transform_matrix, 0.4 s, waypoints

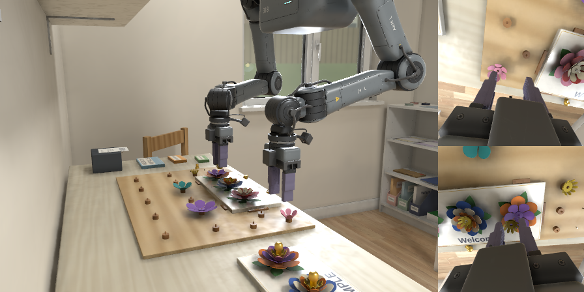R 241 -96 83, 0 -1 -100, 11 -99 1, 29. L 203 238 77, 0 -1 -100, 6 -100 1, 50. Base. Camera 657 1015 381, -34 -92 -20, -94 35 -1
right matrix: 0.994 0.108 0.002 0.241 0.108 -0.994 -0.007 -0.096 0.001 0.008 -1.000 0.083; gripper: 0.029
left matrix: 0.998 0.055 -0.001 0.203 0.055 -0.998 -0.005 0.238 -0.001 0.005 -1.000 0.077; gripper: 0.050
base: 0.000 0.000 0.000

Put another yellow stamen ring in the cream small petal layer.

right matrix: 0.979 0.205 0.004 0.248 0.205 -0.979 0.003 0.008 0.004 -0.003 -1.000 0.083
left matrix: 0.998 0.065 0.001 0.194 0.065 -0.998 0.000 0.267 0.001 0.000 -1.000 0.059
